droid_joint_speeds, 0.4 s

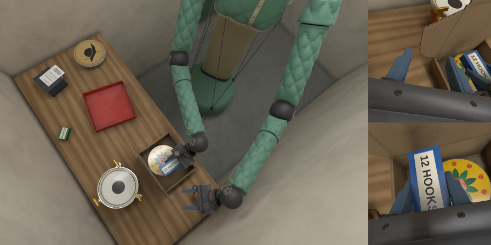R joints 29 0 -34 81 -25 -83 -119, 899 -18 927, 63 -35 -70, -49 -87 0, 49. L joints 42 15 -24 68 67 -65 131, 1013 100 1029, 39 -71 -59, -88 -48 0, 56. Torso joints 890. Base. Camera 986 -14 2002, -29 -3 -96, -40 91 9

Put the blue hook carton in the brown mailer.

[0.01, 0.01, 0.00, -0.08, 0.00, 0.07, 0.03, 0.59, 0.00, 0.00, 0.00, 0.00, 0.00, 0.00, 0.00, 0.49, 0.000, 0.000, 0.000, 0.000]
